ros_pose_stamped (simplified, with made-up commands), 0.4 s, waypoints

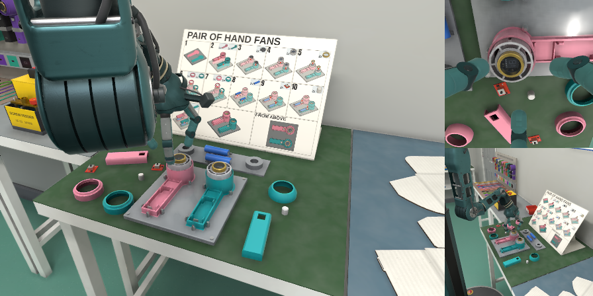R 282 214 91, 1 0 -100, -99 12 -1, 69, tips 0 -42 152, 37 22 152, -37 22 152. Base. Camera -22 -266 422, 59 62 -51, 72 -69 0
pose: {position: {x: 0.2816, y: 0.2135, z: 0.0911}, orientation: {x: -0.665, y: 0.747, z: -0.003, w: 0.001}}
gripper: {position: 0.0688}
thumb: {thumb_x: 0.0000, thumb_y: -0.0418, thumb_z: 0.1523}
index: {index_x: 0.0373, index_y: 0.0215, index_z: 0.1521}
middle: {middle_x: -0.0374, middle_y: 0.0216, middle_z: 0.1519}
base: {forward: 0.0000, left: 0.0000, turn_left: 0.000}

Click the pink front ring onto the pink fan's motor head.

pose: {position: {x: 0.1581, y: 0.2918, z: 0.0678}, orientation: {x: -0.665, y: 0.747, z: -0.003, w: 0.001}}
gripper: {position: 0.0814}
thumb: {thumb_x: 0.0000, thumb_y: -0.0492, thumb_z: 0.1523}
index: {index_x: 0.0419, index_y: 0.0239, index_z: 0.1521}
middle: {middle_x: -0.0429, middle_y: 0.0247, middle_z: 0.1522}
